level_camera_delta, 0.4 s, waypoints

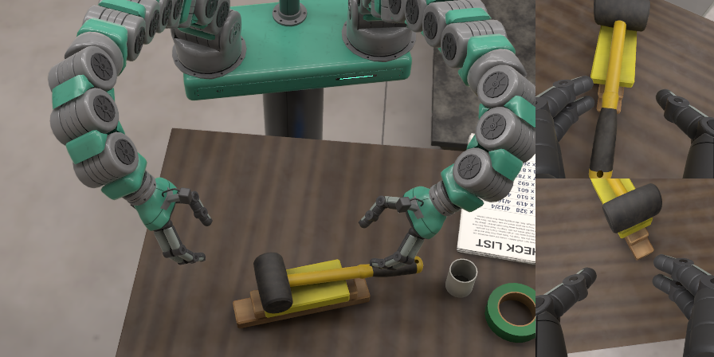R -169 1306 801, 56 82 -12, -21 0 -98, 60, tips 0 -39 145, 12 38 146, -12 38 146. L 145 1345 809, -73 67 -12, -25 -9 97, 66, tips 0 42 145, 12 -41 147, -12 -41 146. Camera 1499, -3 82 58, 100 4 0

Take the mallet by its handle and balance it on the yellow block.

R500500500500500500501t500500499i500500500m500500500 L506470555502488482504t500502500i500498500m500498500
